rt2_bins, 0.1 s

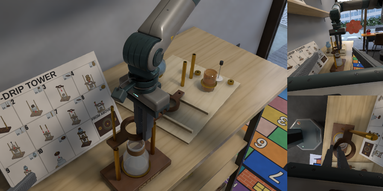R 508 69 1012, -1 0 -100, 99 -14 -1, 15. L 484 358 1112, 19 -98 -10, -98 -19 0, 128. Camera 189 480 1611, 46 -59 -67, -78 -62 1

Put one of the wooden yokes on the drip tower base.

0 128 128 124 128 128 128 255 128 128 128 128 128 128 0
